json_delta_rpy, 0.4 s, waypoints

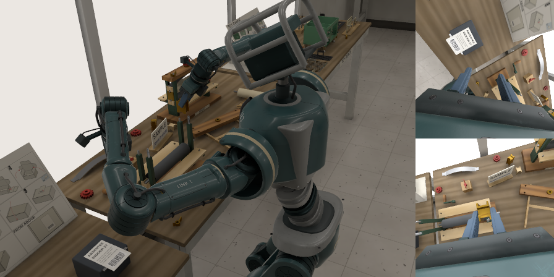R 464 -149 294, 54 0 -84, 0 -100 0, 25. L 395 318 307, 24 0 -97, 75 -64 19, 58. Base. Camera -367 1016 986, 46 -72 -51, -86 -51 -5

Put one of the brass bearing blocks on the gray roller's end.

{"right": {"position": {"x": -0.1, "y": -0.1, "z": -40.5}, "rotation": {"roll": 0.0, "pitch": -0.1, "yaw": 0.0}, "grip": 0.00}, "left": {"position": {"x": -0.5, "y": 0.0, "z": 0.2}}, "base": {"forward": 0.0, "left": 0.1, "turn_left": 0.0}}
